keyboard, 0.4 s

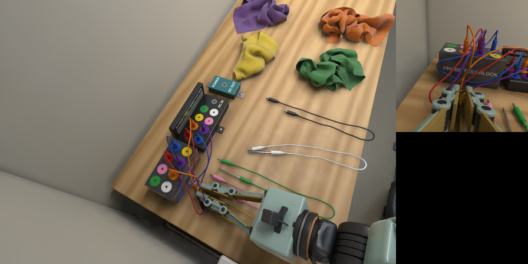R -61 589 134, -81 40 43, 47 1 88, 11. Base. Camera 615, -13 87 48, 99 14 0

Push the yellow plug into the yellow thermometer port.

> x11
